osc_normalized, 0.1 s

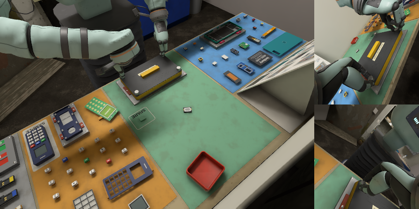R 375 -88 43, 0 0 -100, -99 17 0, 3, tips 12 29 104, 13 50 105, 6 37 53. L 375 92 44, -1 0 -100, -94 34 1, 3, tips 13 -28 104, 13 -50 106, 5 -37 53. Base. Camera 866 -229 500, -53 29 -80, 57 81 -9

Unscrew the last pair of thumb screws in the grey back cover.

[0.003, 0.000, -0.001, -0.005, 0.004, 0.257, 1.00, 0.000, 0.000, 0.000, 0.000, 0.000, 0.000, 0.000, 0.000, 0.000, -0.001, 0.003, -0.003, -0.004, -0.002, 0.256, 1.00, 0.000, 0.000, 0.000, 0.000, 0.000, 0.000, 0.000, 0.000, 0.000, 0.000, 0.000, 0.000]
